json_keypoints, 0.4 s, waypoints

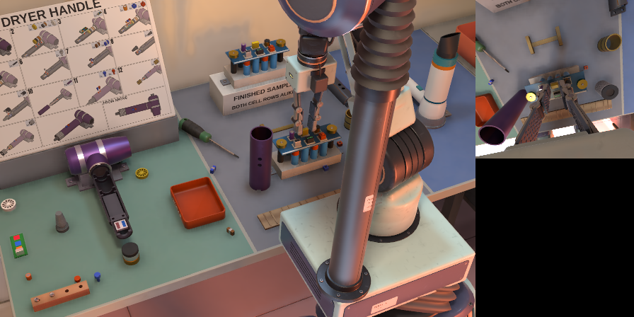R 410 -56 111, 1 0 -100, 0 -100 0, 23. Base. Camera -633 562 1125, 67 -29 -68, -39 -92 0
{"arm": {"points": [408.0, -55.8, 231.1, 409.7, -34.1, 111.1, 409.6, -77.4, 111.1]}, "base": [0.0, 0.0, 0.000]}

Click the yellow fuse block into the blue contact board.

{"arm": {"points": [406.6, -55.7, 262.4, 408.4, -34.2, 142.5, 408.4, -76.9, 142.4]}, "base": [-0.1, 0.0, 0.000]}
